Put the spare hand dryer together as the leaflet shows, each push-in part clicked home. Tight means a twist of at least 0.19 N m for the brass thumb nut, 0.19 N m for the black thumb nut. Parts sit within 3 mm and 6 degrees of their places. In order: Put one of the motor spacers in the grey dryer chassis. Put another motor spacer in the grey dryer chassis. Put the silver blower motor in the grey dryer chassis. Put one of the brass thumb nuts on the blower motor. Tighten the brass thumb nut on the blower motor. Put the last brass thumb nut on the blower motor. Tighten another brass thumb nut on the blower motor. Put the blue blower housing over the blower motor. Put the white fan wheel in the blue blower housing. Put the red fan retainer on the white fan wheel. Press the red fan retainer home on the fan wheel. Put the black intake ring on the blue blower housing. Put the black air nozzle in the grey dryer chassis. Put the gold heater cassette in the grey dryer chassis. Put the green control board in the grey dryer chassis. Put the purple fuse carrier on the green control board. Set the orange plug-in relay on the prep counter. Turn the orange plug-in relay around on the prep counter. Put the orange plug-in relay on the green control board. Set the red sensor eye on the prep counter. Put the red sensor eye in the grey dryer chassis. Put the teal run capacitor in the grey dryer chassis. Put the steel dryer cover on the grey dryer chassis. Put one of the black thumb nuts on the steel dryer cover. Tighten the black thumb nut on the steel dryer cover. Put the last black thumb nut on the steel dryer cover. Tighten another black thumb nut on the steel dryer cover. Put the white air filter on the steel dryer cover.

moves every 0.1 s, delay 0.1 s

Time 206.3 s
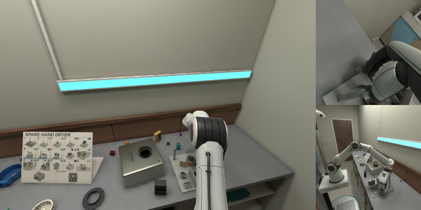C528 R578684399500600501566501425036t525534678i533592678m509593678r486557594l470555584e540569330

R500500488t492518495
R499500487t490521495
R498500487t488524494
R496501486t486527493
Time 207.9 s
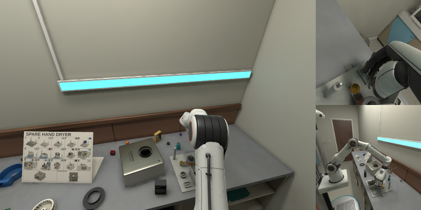C528 R572678396500600500566500425005t510566667i533592678m509593678r486557594l470555584e537565326

R494501509t509480507
Rt504491503
hold
hold
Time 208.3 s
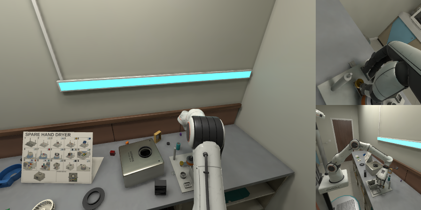C528 R570679399500600500566500425029t520541677i533592678m509593678r486557594l470555584e536567328

R499498504500494500500t501501500i500499500m500498500
R498498508500489500500t501506499r500500499
R497502507500487500500t501501500r499500500
R498507504500488500500t500499500
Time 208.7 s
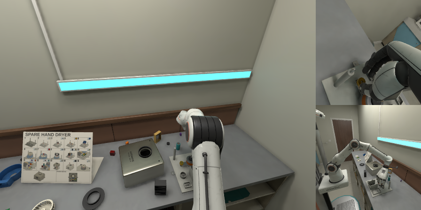C528 R570679401500600500574500433025t521544676i533591678m509591678r486557593l470555584e535567328

R499510501501489500500
R500509500501491500500
R500505499
R500501499
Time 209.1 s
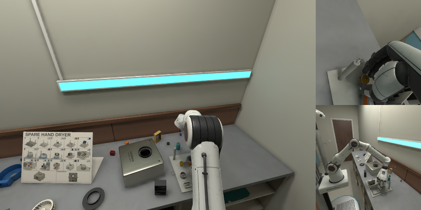C528 R569683402500600500583500445027t521542676i533591678m509591678r485557594l470555584e534566327

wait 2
Rt500502500i500499500m500498500
Rt500504500i500496500m500496500
Rt500504500m500495500
Rt500499500i500496500m500495500
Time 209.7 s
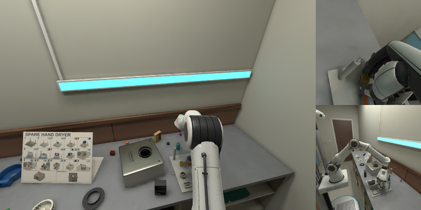C528 R569683402500600500583500445022t521544677i533588678m509588678r485557594l470555584e534566327

R500499499500499500500i500496500m500495500
Ri500496500m499500500
Ri500499500m500501500
Rt501516496i499494498m500493497r500500498l500500499
Rt503529491i498488495m500486494r501500496l501500496
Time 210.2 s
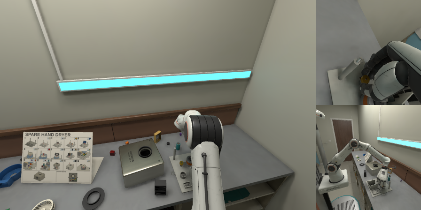C528 R569683402500600500584500445021t521543676i534585678m509585678r485557594l470555584e534566327

Rt503526492r501500496l501501496
Rt503528490i498487495m499486494r500500496l501501496
Rr500500496l501501496
Rr500500496
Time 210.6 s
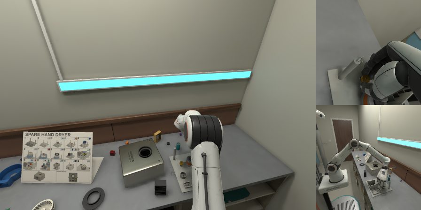C528 R569683402500600500584500445015t521547676i534584677m509583677r486557589l470556580e534566327

Rr500501496l500501497
Rr500501496l500501497
R501499499500501500500
R501499499500506500500r499501497l500501497
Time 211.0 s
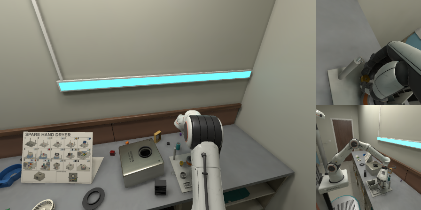C528 R569683402500600500584500445015t521547676i534584677m509583677r486557584l470558576e534566327

R501499499500512500500t503530489i497486495m499486493
R501499499500515500500t505534487i496484494m499484492r499502498l500501498
R501498499500517500500t506537484i496482493m499482491
R501498499501518500500t508539483i496481492m499481490r500502499
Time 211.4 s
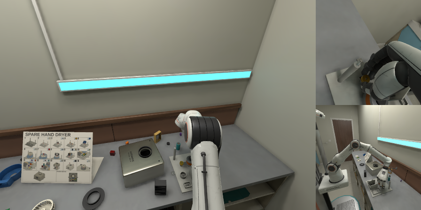C528 R569683402500600500575500434014t519547676i534583677m509583677r486558581l469559573e535569330

R500498499501517500500r500502499
R500498498500514500500t511539483
R500498499500512500500
R500498499500507500500t514539483m498479490
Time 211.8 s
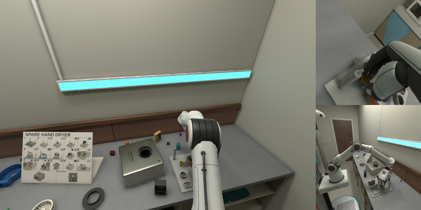C528 R569683402500600500555500417013t515548675i534582677m510583677r486561580l469559572e538574334

R500498499500503501500
Rt516539484
hold
R500498498
